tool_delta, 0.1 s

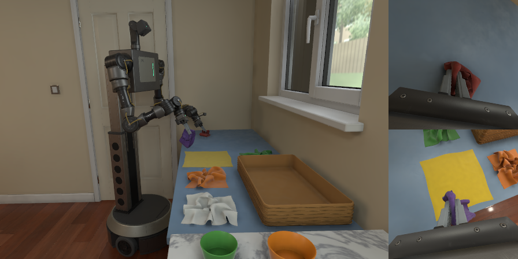R -35 348 1448, 45 86 -25, -14 -20 -97, 11. L 89 475 1972, 56 80 -21, -5 -22 -97, 10. Base. Camera 1299, 0 22 98, 100 2 0

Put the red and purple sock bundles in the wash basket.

R501500501500500500495 L503504496502500501495 B500500500
